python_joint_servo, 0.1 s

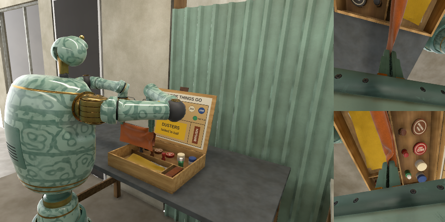R joints 95 42 -82 111 129 -118 14, 451 -169 215, 1 1 -100, 100 9 1, 3. L joints 104 23 -93 107 129 -107 33, 428 53 214, 1 1 -100, -100 -10 -1, 3. Torso joints 322. Base. Camera -371 -969 599, 74 63 -23, 65 -76 4
right.servo_j([1.654, 0.726, -1.435, 1.935, 2.260, -2.057, 0.242])
right.gripper.move(0.003)
left.servo_j([1.814, 0.394, -1.627, 1.859, 2.248, -1.860, 0.578])
left.gripper.move(0.003)
torso.move(0.322)
base.move(0.000, 0.000, 0.000)

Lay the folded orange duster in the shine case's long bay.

right.servo_j([1.645, 0.831, -1.420, 1.962, 2.270, -2.069, 0.171])
right.gripper.move(0.000)
left.servo_j([1.818, 0.284, -1.630, 1.783, 2.246, -1.844, 0.603])
left.gripper.move(0.000)
